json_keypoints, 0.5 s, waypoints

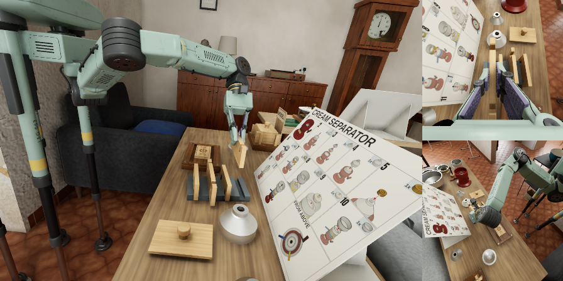R 772 -171 159, 7 -65 -76, -99 -11 -1, 11. Base. Camera 692 -746 368, 0 93 -37, 99 4 10
{"arm": {"points": [763.6, -92.9, 250.0, 788.0, -169.3, 159.4, 756.8, -172.7, 159.3]}, "base": [0.0, 0.0, 0.000]}

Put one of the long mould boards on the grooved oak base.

{"arm": {"points": [707.1, 48.3, 230.8, 717.5, -30.3, 140.1, 697.1, -30.4, 140.2]}, "base": [0.1, 0.0, 0.000]}
